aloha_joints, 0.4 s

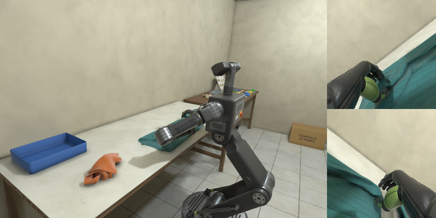R joints 45 76 -77 122 -19 -46 100, 499 -314 836, 56 0 -83, 83 2 56, 30, tips 15 25 125, 21 69 125, 4 70 125, -13 70 122, -28 72 109. L joints 54 52 -103 144 -28 -96 97, 386 158 844, 57 2 -82, -82 -1 -57, 30, tips 15 -24 125, 21 -69 125, 4 -69 125, -13 -70 122, -27 -72 109. Torso joints 354. Base. Camera -374 1332 1438, 54 -80 -27, -82 -57 5
[0.946, 0.913, -1.800, 2.509, -0.483, -1.671, 1.689, 0.31, 0.015, -0.024, 0.125, 0.021, -0.069, 0.125, 0.004, -0.069, 0.125, -0.013, -0.070, 0.122, -0.027, -0.072, 0.109, 0.789, 1.330, -1.346, 2.124, -0.334, -0.796, 1.738, 0.31, 0.015, 0.025, 0.125, 0.021, 0.069, 0.125, 0.004, 0.070, 0.125, -0.013, 0.070, 0.122, -0.028, 0.072, 0.109, 0.354, 0.000, 0.000, 0.000]

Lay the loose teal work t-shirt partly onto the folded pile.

[0.925, 0.910, -1.820, 2.483, -0.517, -1.659, 1.709, 0.31, 0.015, -0.024, 0.125, 0.021, -0.069, 0.125, 0.004, -0.069, 0.125, -0.013, -0.070, 0.121, -0.027, -0.072, 0.109, 0.792, 1.313, -1.384, 2.098, -0.384, -0.798, 1.780, 0.31, 0.015, 0.024, 0.125, 0.021, 0.069, 0.125, 0.004, 0.069, 0.125, -0.013, 0.070, 0.122, -0.028, 0.072, 0.109, 0.365, 0.000, 0.000, 0.000]
